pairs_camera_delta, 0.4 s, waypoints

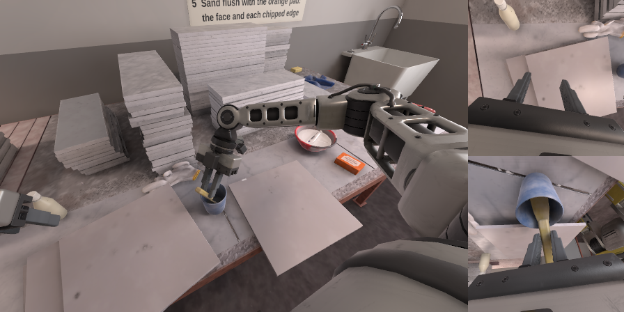R -72 97 497, -32 92 21, 83 38 -40, 19. L -379 127 334, -7 46 89, 98 -14 16, 55. Base. Head -27 43. Camera 1322, 0 -73 -68

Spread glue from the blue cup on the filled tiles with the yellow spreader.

R: position x=-4 y=-7 z=-13 grip=-19 | L: position x=+0 y=+0 z=+0 | base forward=+0 left=+0 turn_left=+0.0
